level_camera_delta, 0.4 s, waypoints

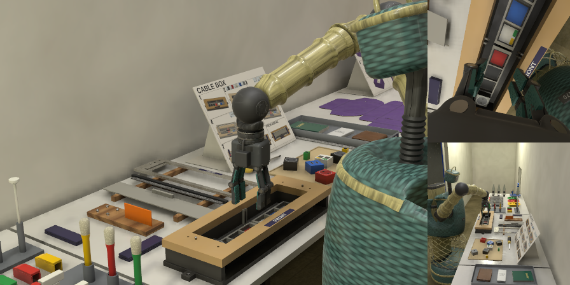R 79 585 1399, 0 100 -1, 85 0 -53, 56. Base. Camera 698, -1 30 95, 100 2 0

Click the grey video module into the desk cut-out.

R593506612501490499500 B500500500
